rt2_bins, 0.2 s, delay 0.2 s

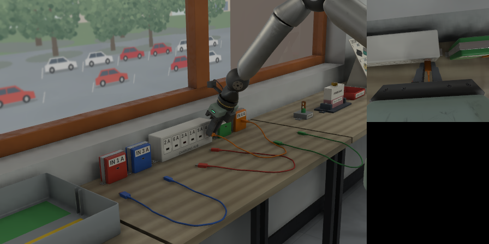R 701 73 801, 50 0 -87, -1 -100 0, 17. Base. Camera -221 1237 1255, 65 -71 -27, -75 -66 -4

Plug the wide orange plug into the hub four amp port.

0 128 128 128 128 128 128 191 128 128 128
